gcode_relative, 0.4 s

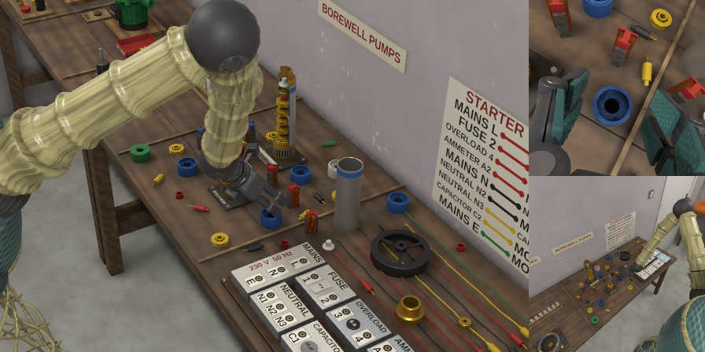R 654 -338 81, 61 1 -79, 0 -100 0, 66. Base. Camera -386 -1409 1248, 56 58 -59, 72 -70 -1

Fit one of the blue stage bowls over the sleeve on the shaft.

G91 G1 X14.7 Y-0.5 Z-24.7
